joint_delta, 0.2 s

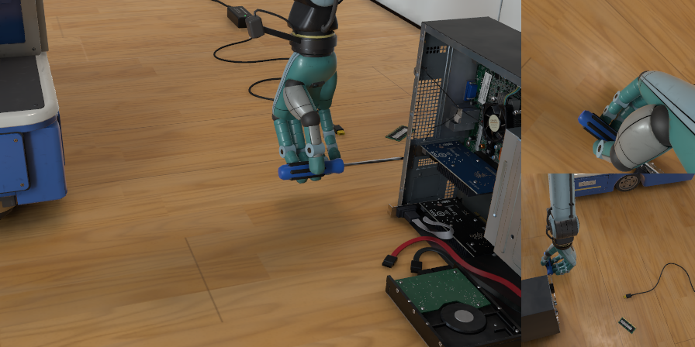R joints -79 86 22 54 -17 19 -90, 439 607 92, 67 4 -74, -74 -8 -67, 19, tips 18 38 148, 25 74 149, 4 74 149, -15 71 145, -33 71 130. Camera 1283 236 573, -83 29 -47, 32 95 3

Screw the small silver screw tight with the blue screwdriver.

R449489603386211577816485t499513496i500492498m500494498r500498500l500500500
